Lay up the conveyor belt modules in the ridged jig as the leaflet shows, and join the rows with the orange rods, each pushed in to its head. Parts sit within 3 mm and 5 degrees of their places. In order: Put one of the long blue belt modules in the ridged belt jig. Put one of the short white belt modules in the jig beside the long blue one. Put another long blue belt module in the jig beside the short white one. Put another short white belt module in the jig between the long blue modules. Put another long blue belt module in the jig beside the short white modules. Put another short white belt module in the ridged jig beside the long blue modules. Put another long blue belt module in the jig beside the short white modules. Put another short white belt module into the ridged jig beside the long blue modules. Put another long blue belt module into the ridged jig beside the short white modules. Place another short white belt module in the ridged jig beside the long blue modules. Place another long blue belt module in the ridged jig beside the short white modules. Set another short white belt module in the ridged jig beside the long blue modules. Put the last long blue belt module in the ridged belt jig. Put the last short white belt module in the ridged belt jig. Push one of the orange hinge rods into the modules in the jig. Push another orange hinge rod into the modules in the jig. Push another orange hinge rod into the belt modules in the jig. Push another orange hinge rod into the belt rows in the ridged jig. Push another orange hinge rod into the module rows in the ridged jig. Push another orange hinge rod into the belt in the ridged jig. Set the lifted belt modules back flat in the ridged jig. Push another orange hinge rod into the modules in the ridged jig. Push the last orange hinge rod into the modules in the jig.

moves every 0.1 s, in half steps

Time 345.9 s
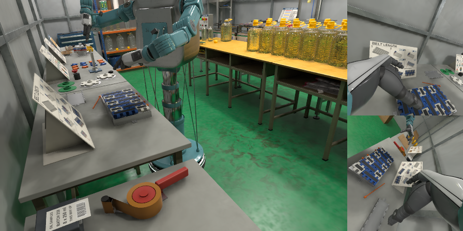C526 R369537610475597497524503403072t515487623i516606624m506543574e357521696 L445557502464554576591502542072t515512623i515394624m506456574e510528540

R500464500e503462501 L501454502498500501500e502456504
R500462500e502462499 L501454502e502456504
R500464500e503464501 L501458502499500503500e499454503
R499472498e503464503 L501466502e494448502
R499482498e503474503 L501476502e494456501
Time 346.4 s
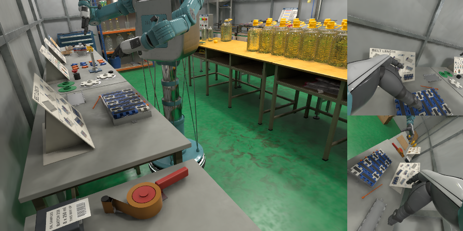C526 R369528610475597497524503403072t515487623i516606624m506543574e358511696 L445545503463555575591503542072t515512623i515394624m506456574e509515541

Re503488501
hold
hold
hold
hold
hold
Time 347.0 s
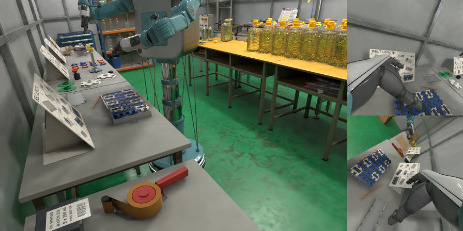C526 R369527610475597497524503403072t515487623i516606624m506543574e358510697 L445544503463555575591503542072t515512623i515394624m506456574e509513541

hold
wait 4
R501512497t500507502i500498501
R500530496500502500500t500513502i500493502
R500550491502510499500t500515501i500489502
R502564488501520497500t500512497i500488501
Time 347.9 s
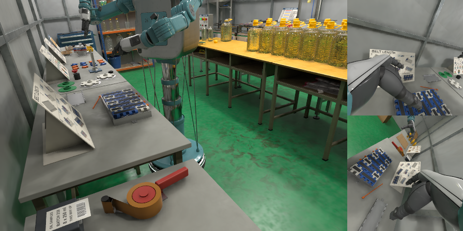C526 R369533609475597498521504402058t516499625i516599626m506543574e359512697 L445544503463555575591503542072t515512623i515394624m506456574e509513541

R503564486498528496500t499509492i499488495
R501560487498534496500t500511485i500490491
R501558487498538496500t500510485i500489484
R502556488498538496500t501511489i501490486
R502556488498536496500t501512495i501490491
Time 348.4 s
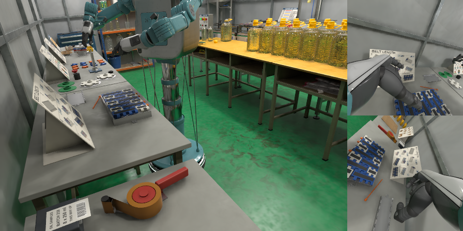C526 R369549606479598504490502400031t516516608i516579611m506543574e361521694 L445544503463555575591503542072t515512623i515394624m506456574e509513541

R502556488498536496500t501510498i501490497
R500556489498538496500t501511499i501490499
R500556489498538496500i501489500
R502556488498536496500i501495500
R502556488498536496500t501502500i501496500
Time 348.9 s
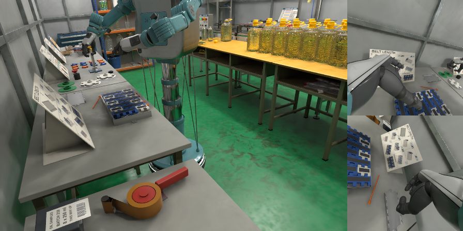C526 R369565603486599509457502410009t517530606i518564608m506543574e366532689 L445544503463555575591503542072t515512623i515394624m506456574e509513541

R500556489497538497500t500494500
R500556489497538497500t500497499i501495498m500500497
R502556490497536497500t500501500i500499500m500501500
R502556490497536499500m500500501
R500556489496536500500t500504501
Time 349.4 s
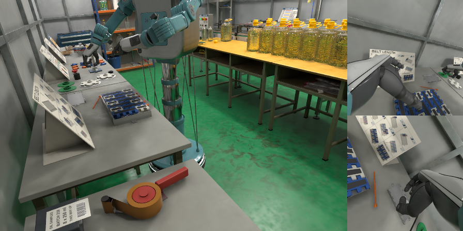C526 R370580600492599510429502430009t517529606i518562607m506544574e374543683 L445544503463555575591503542072t515512623i515394624m506456574e509513541

R500556489495538498500t500501499i500498499m499500500
R502556490495538498500t500501500i499500500m500501500e529530476
R502556490497536499500m500501500
R500556489497536499500i500501501
R500556489496536500500
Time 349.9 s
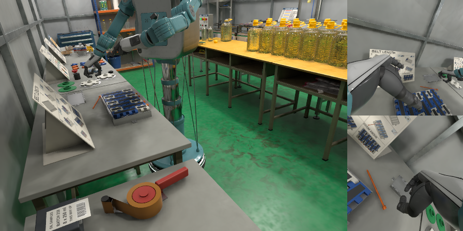C526 R370595597497600508409501458007t517531606i518562608m506544574e383552676 L445544503463555575591503542072t515512623i515394624m506456574e509513541

R502556490494538501500
R502556490494536501500m500499500
R502560488496534500500
R502564488496532500500
R502560488496522502500
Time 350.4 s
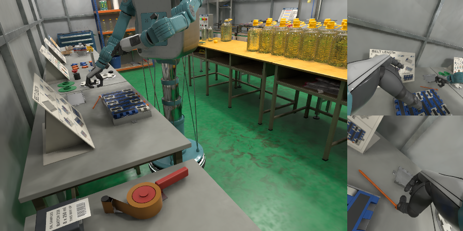C526 R371611594500600504401501490007t517531606i518562608m506543574e393558668 L445544503463555575591503542072t515512623i515394624m506456574e509513541

R500552491498510501500
R501538493500504500500
R500526496
R501514497
R500506500e496496500
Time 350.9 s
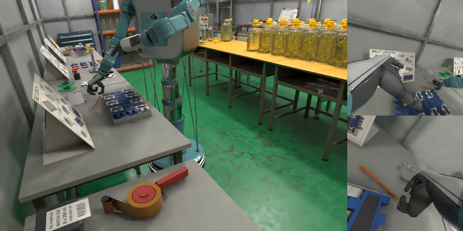C526 R371621592500600504400500495007t517531606i518562608m506543574e397559664 L445544503463555575591503542072t515512623i515394624m506456574e509513541

R500502500
hold
hold
hold
R500500500
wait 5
R499512498498500501500
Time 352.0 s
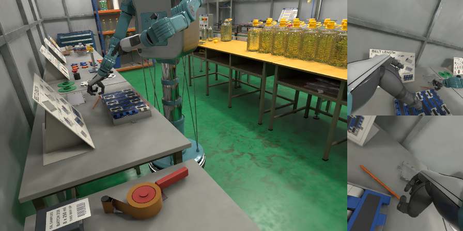C526 R371621592500600504400500495007t517531606i518562608m506543574e397558664 L445544503463555575591503542072t515512623i515394624m506456574e509513541

R499524498
R500528500
R500526500498500501500
R500520500
R502514499
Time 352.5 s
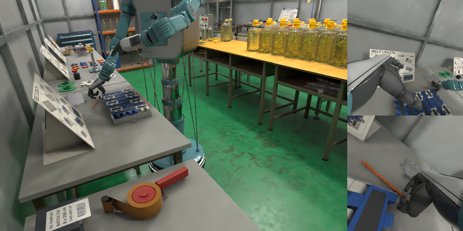C526 R371627592499600503400500495007t517531606i518562608m506543574e398559663 L445544503463555575591503542072t515512623i515394624m506456574e509513541

hold
R499502498
hold
hold
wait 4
R501504502
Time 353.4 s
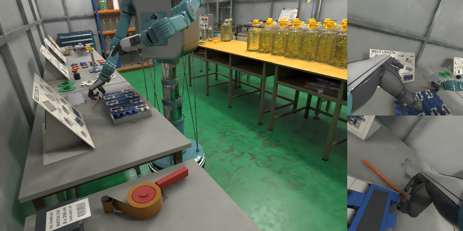C526 R371628592499600503400500495007t517531606i518562608m506543574e399559662 L445544503463555575591503542072t515512623i515394624m506456574e509513541

R501506502
R501506502
R500506500
R500506500
R500506500501500497500
